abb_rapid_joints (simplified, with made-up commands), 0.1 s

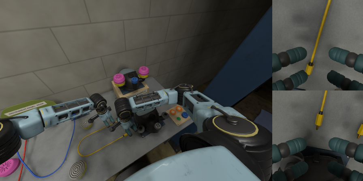R joints 57 39 -81 123 61 -93 67, 340 -92 118, 0 -1 -100, 97 23 0, 25, tips 19 -21 109, 19 21 109, -19 21 109, -19 -21 109. L joints 85 9 -113 78 -90 66 85, 461 3 75, -1 0 -100, 97 25 -1, 25, tips 18 21 109, 19 -21 109, -19 -21 109, -19 21 109. Torso joints 813. Base. Camera 125 -39 673, 60 -33 -73, -47 -88 0
T_ROB_R: MoveAbsJ [56.5,39.1,-81.2,122.8,61.3,-93.2,67.5], v10, fine, tool0;
T_ROB_R: g_MoveTo 25.2;
T_ROB_R: Set_thumb [18.6,-20.5,109.1];
T_ROB_R: Set_index [18.6,20.9,108.9];
T_ROB_R: Set_middle [-18.6,20.8,109.1];
T_ROB_R: Set_ring [-18.6,-21.0,109.0];
T_ROB_L: MoveAbsJ [84.5,9.0,-113.4,78.4,-90.3,65.5,85.3], v10, fine, tool0;
T_ROB_L: g_MoveTo 25.0;
T_ROB_L: Set_thumb [18.5,20.6,109.1];
T_ROB_L: Set_index [18.6,-20.6,109.0];
T_ROB_L: Set_middle [-18.6,-21.2,108.9];
T_ROB_L: Set_ring [-18.6,20.9,109.0];
Set_torso [813.0];
Set_base [0.0,0.0,0.0];

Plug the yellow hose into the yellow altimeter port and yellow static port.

T_ROB_R: MoveAbsJ [51.4,34.0,-84.0,120.8,54.3,-92.0,82.9], v300, fine, tool0;
T_ROB_R: g_MoveTo 24.9;
T_ROB_R: Set_thumb [18.6,-20.8,109.1];
T_ROB_R: Set_index [18.6,21.2,109.2];
T_ROB_R: Set_ring [-18.6,-20.8,108.9];
T_ROB_L: MoveAbsJ [78.6,0.8,-114.5,67.6,-91.8,63.0,71.5], v500, fine, tool0;
T_ROB_L: Set_thumb [18.5,21.4,109.4];
T_ROB_L: Set_index [18.6,-21.4,108.9];
T_ROB_L: Set_middle [-18.6,-21.2,109.0];
T_ROB_L: Set_ring [-18.6,21.3,108.9];
Set_base [0.0,-0.1,0.0];
